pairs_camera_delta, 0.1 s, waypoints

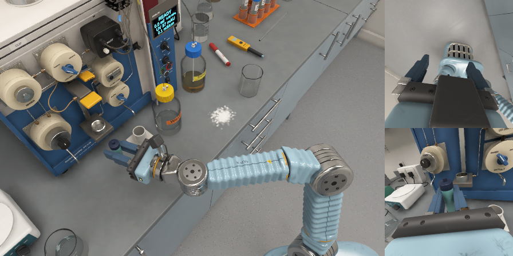R -202 54 728, -92 -28 27, 39 -76 52, 25. L 41 589 424, 0 56 83, -7 -83 56, 94. Camera 1635, 0 -56 -83

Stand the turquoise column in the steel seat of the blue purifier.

R: position x=-19 y=-66 z=-34 rotation rx=-0.4 ry=+0.0 rz=+0.7 grip=-9 | L: position x=+0 y=+0 z=+0
